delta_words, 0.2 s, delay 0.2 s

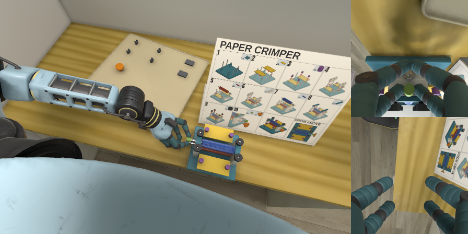R 412 292 80, 0 100 0, 9 0 100, 40, tips 19 -28 131, 19 28 131, -19 28 131, -19 -28 132. L 23 538 190, 62 77 -15, 24 0 97, 0, tips 19 8 131, 19 -5 131, -19 -14 131, -19 13 131. Base. Head 19 63. Camera 597, 0 89 45, 100 0 0

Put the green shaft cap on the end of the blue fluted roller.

R right 0 tipaway 0 close 1i500500500m500500500r500500500 L right 7 near 2 tipaway 0t500498499i500503498m500504499r500496498 B500500500
